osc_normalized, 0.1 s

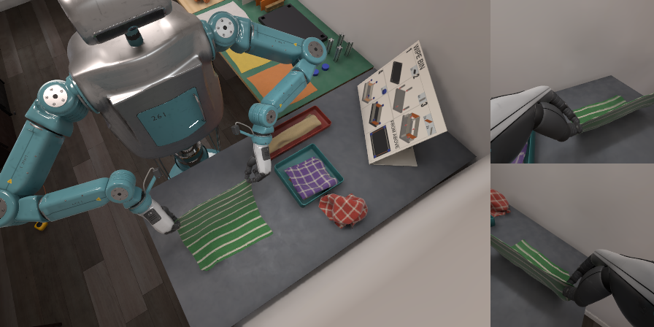R 407 -158 947, -8 21 -97, 100 1 -8, 0, tips 15 40 123, 17 54 124, 7 45 63. L 405 116 948, -6 -53 -84, -100 -2 8, 0, tips 15 -40 124, 17 -52 125, 6 -45 63. Base. Camera 719 -42 1781, -40 19 -90, 52 86 -5

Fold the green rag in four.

[-0.059, -0.001, -0.025, 0.000, 0.024, 0.000, 1.00, 0.000, 0.000, 0.000, 0.000, 0.000, 0.000, 0.000, 0.000, 0.000, -0.055, 0.001, -0.024, 0.000, 0.020, 0.001, 1.00, 0.000, 0.000, 0.000, 0.000, 0.000, 0.000, 0.000, 0.000, 0.000, 0.000, 0.000, 0.000]
